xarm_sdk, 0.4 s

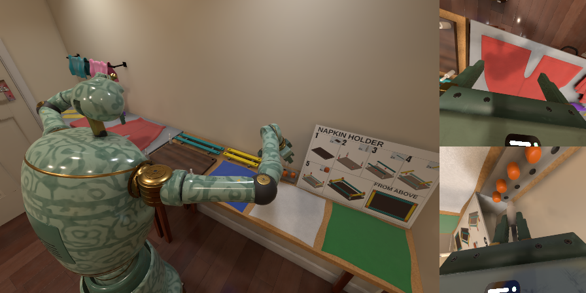R 636 -553 104, 46 -41 -79, 68 73 2, 16. L 432 355 190, 0 0 -100, 0 100 0, 110. Base. Camera -167 -610 687, 73 39 -57, 47 -88 0
right.set_servo_cartesian([636.4, -553.2, 103.8, 178.7, 37.6, 136.1])
right.set_gripper_position(125)
left.set_servo_cartesian([432.3, 355.4, 189.6, -180.0, -0.1, -179.9])
left.set_gripper_position(850)
base.move(0.0, 0.0, 0.0)

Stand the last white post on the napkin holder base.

right.set_servo_cartesian([601.4, -474.8, 105.5, 179.0, 37.1, 144.7])
right.set_gripper_position(0)
left.set_servo_cartesian([432.2, 355.4, 189.7, -180.0, 0.0, -179.9])
